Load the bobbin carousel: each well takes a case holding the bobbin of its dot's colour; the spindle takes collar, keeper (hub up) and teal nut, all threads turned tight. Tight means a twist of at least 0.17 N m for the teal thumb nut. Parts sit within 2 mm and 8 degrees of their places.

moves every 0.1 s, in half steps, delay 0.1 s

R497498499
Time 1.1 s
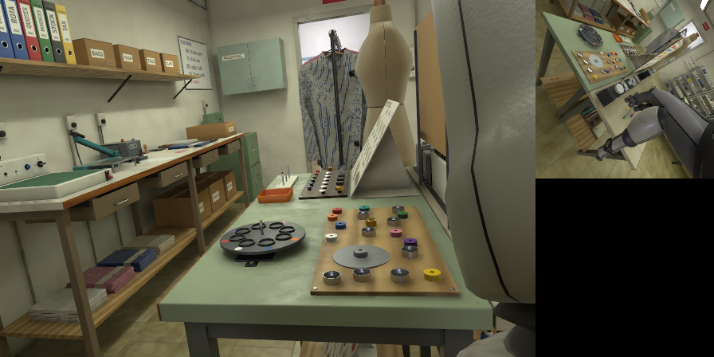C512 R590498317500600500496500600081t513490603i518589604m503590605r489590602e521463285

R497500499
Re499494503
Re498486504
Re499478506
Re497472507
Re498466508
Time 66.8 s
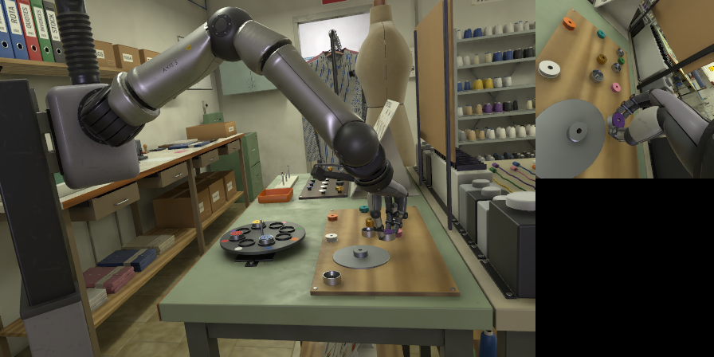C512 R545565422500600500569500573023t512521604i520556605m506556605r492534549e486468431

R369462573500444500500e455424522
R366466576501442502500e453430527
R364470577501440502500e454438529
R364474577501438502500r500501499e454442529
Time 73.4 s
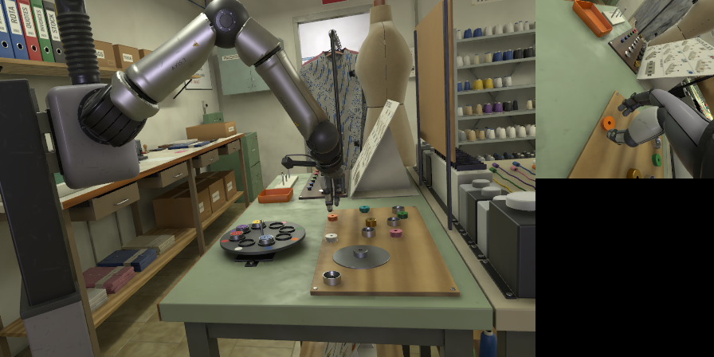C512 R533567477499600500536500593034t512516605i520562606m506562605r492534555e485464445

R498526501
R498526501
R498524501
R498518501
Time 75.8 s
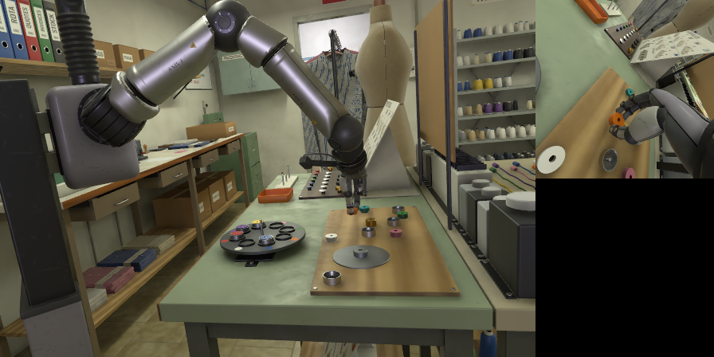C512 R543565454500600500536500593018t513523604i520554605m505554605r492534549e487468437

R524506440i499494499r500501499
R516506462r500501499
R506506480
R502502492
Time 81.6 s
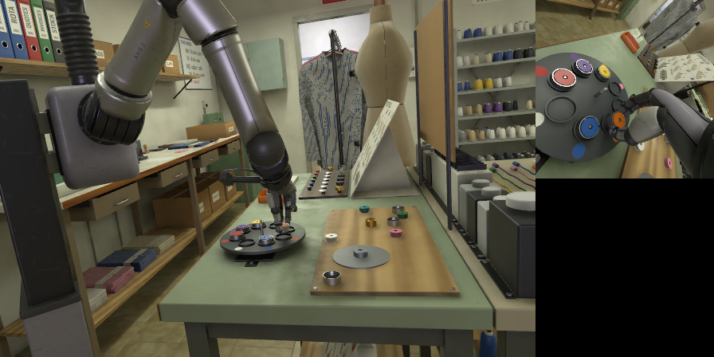C512 R501567445500600500528500596023t512521604i520556605m506556605r492536547e471455417

R498516501t502511498i499494499m499496499
Rt501504500i500498500m500499500
Rt500499500i500501500m500501500
Rt499498500i500502500m501502500
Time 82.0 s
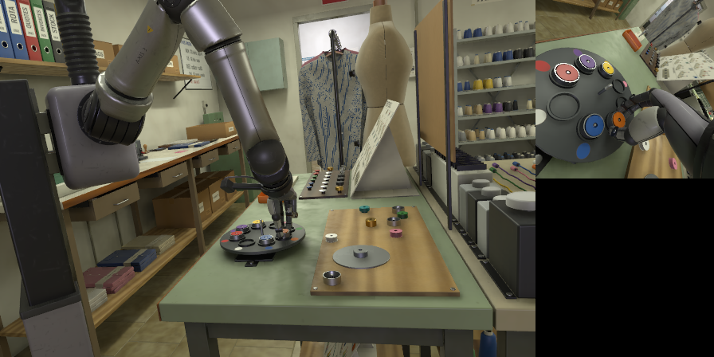C512 R501569445500600500528500596024t513520605i520557606m505557605r492536547e472457415

Rt499497499i500503499m500504500
Rt500497499i500504499m500505500
Rt500497500i500503500
Rt500499500i500504500m500504500r500500501
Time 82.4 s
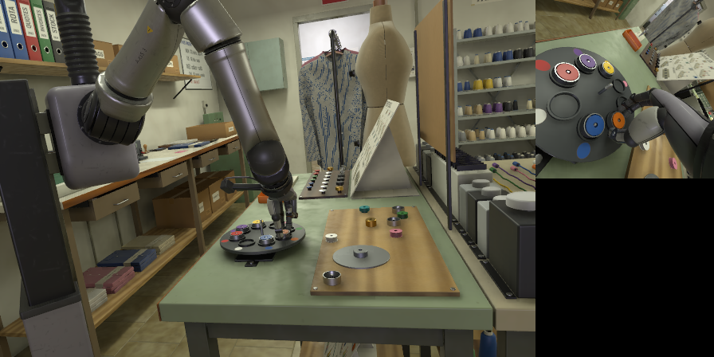C512 R501570445500600500528500596030t512517604i520560605m505559605r492536547e472457415

R499498503i500502500m500502500r500499504
R499488503m500501500r500499504
R502478503500502500500r500499504
R523472509500508500500r500499503
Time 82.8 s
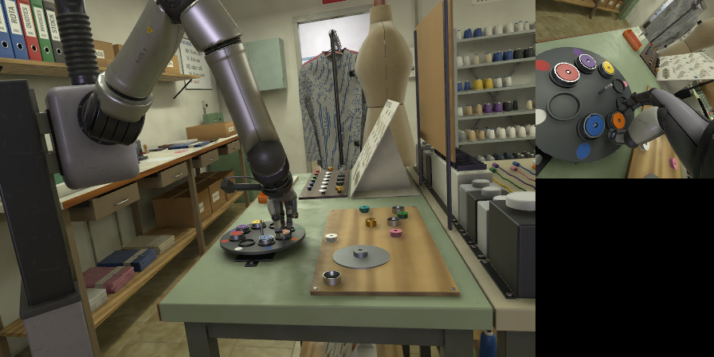C512 R501569445500600500528500596034t512516604i520562605m505563605r492535550e472456415

R547470518500518500500r500499503
R576474527500526500500e513494539
R601480536500532500500r500500502e525504548
R623484545500536500500e537514559
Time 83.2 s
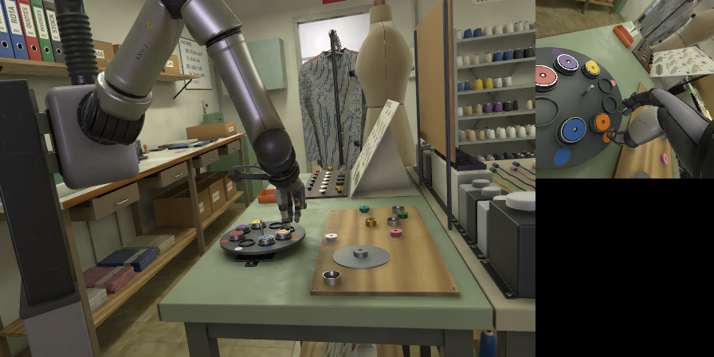C512 R510564447500600500538500593034t512516604i520563605m505563605r492533554e473454422

R638488550500540500500e543524568
R647492553499544498500e548534576
R653496555499546498500e549544585
R653500555499546498500e549556592
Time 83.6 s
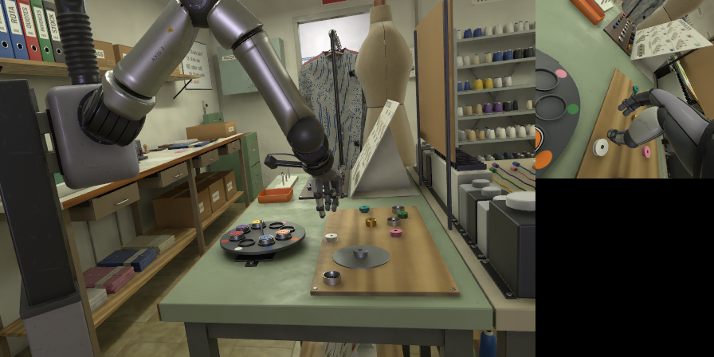C512 R532563455499600500558501582034t512516604i520563605m505563605r492534555e481459434

R652504553501546497500e546570599
R641508551501546497500
R624512547501544497500
R603514539501542497500
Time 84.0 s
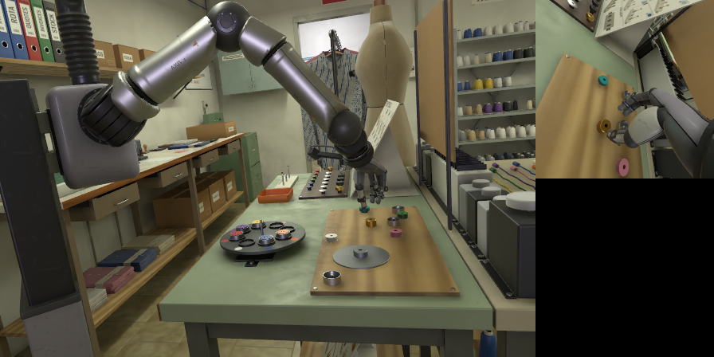C512 R557564462499600499577501564034t512516604i520563605m505563605r492534555e488471451

R581516531501538497500
R557514523501534497500
R536512515501530497500
R520506509501520497500
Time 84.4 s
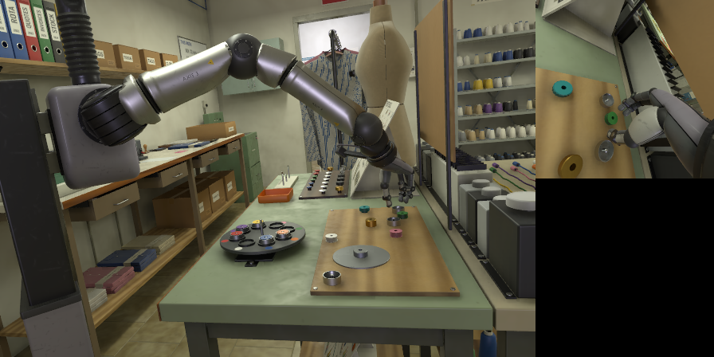C512 R570567467499600500589501546034t512516604i520563605m505563605r492534555e490481459

hold
hold
hold
hold
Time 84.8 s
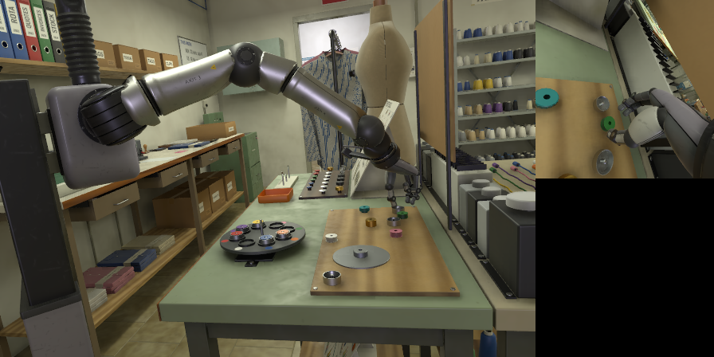C512 R572568468500600500591500540034t512516604i520563605m505563605r492534555e490482460

hold
hold
hold
R496496498
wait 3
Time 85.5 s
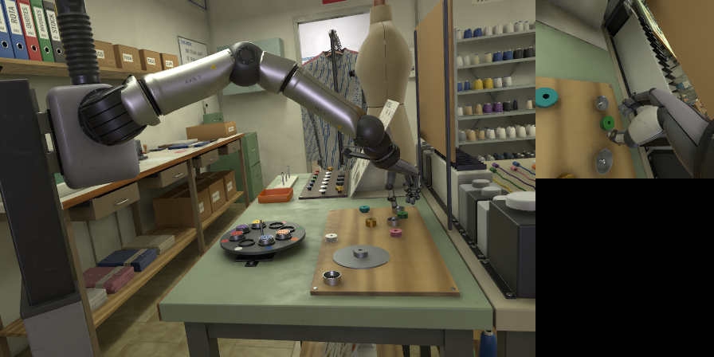C512 R572567468500600500591500540034t512516604i520563605m505563605r492534555e490482460

R497508502
R497518502
R497526502
R497526502
R496522500
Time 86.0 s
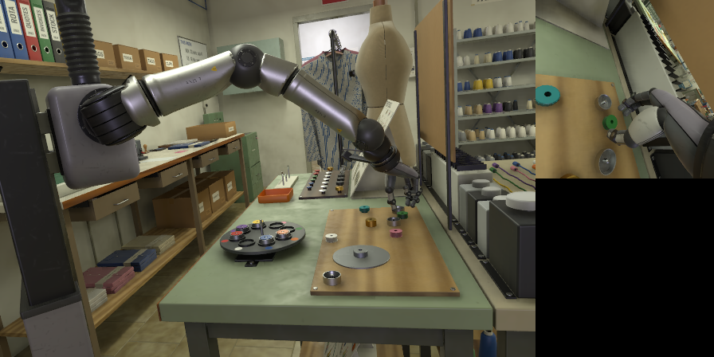C512 R572570468500600500591500540034t512516604i520563605m505563605r492534555e491483460

R497518499
hold
hold
hold
